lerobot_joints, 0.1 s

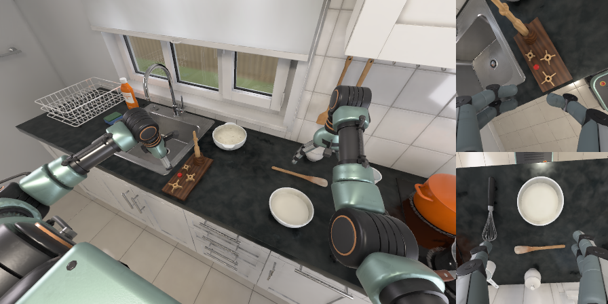R joints 61 -20 53 -11 -115 -76, 640 -49 245, 0 0 -100, 0 100 0, 126, tips 0 -75 146, 12 74 147, -12 74 147. L joints 2 64 116 49 -89 77, 480 469 196, 33 18 -93, -51 -79 -34, 41, tips 0 29 129, 12 -28 130, -12 -28 130. Torso joints 856. Base. Head 26 44. Camera 129 38 712, 65 31 -69, 43 -90 0
{"right_j1.pos": 61.0, "right_j2.pos": -20.4, "right_j3.pos": 52.5, "right_j4.pos": -10.7, "right_j5.pos": -114.7, "right_j6.pos": -76.4, "right_grip.pos": 100, "right_thumb_x.pos": 0.0, "right_thumb_y.pos": -74.9, "right_thumb_z.pos": 145.6, "right_index_x.pos": 11.5, "right_index_y.pos": 73.6, "right_index_z.pos": 146.7, "right_middle_x.pos": -11.5, "right_middle_y.pos": 73.6, "right_middle_z.pos": 146.7, "left_j1.pos": 2.1, "left_j2.pos": 63.7, "left_j3.pos": 116.2, "left_j4.pos": 49.3, "left_j5.pos": -89.4, "left_j6.pos": 77.4, "left_grip.pos": 32, "left_thumb_x.pos": 0.0, "left_thumb_y.pos": 29.5, "left_thumb_z.pos": 129.4, "left_index_x.pos": 11.5, "left_index_y.pos": -28.4, "left_index_z.pos": 130.3, "left_middle_x.pos": -11.5, "left_middle_y.pos": -28.4, "left_middle_z.pos": 130.3, "t1.pos": 856.3, "forward.pos": 0.0, "left.pos": 0.0, "turn_left.pos": 0.0, "pan.pos": 25.6, "tilt.pos": 43.7}

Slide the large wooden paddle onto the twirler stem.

{"right_j1.pos": 61.0, "right_j2.pos": -20.4, "right_j3.pos": 52.5, "right_j4.pos": -10.7, "right_j5.pos": -114.7, "right_j6.pos": -76.4, "right_grip.pos": 100, "right_thumb_x.pos": 0.0, "right_thumb_y.pos": -74.9, "right_thumb_z.pos": 145.6, "right_index_x.pos": 11.5, "right_index_y.pos": 73.6, "right_index_z.pos": 146.8, "right_middle_x.pos": -11.5, "right_middle_y.pos": 73.6, "right_middle_z.pos": 146.8, "left_j1.pos": 2.4, "left_j2.pos": 62.7, "left_j3.pos": 115.6, "left_j4.pos": 49.0, "left_j5.pos": -90.0, "left_j6.pos": 76.6, "left_grip.pos": 32, "left_thumb_x.pos": 0.0, "left_thumb_y.pos": 29.5, "left_thumb_z.pos": 129.4, "left_index_x.pos": 11.5, "left_index_y.pos": -28.6, "left_index_z.pos": 130.4, "left_middle_x.pos": -11.5, "left_middle_y.pos": -28.6, "left_middle_z.pos": 130.4, "t1.pos": 856.2, "forward.pos": 0.0, "left.pos": -0.1, "turn_left.pos": 0.0, "pan.pos": 25.6, "tilt.pos": 43.7}
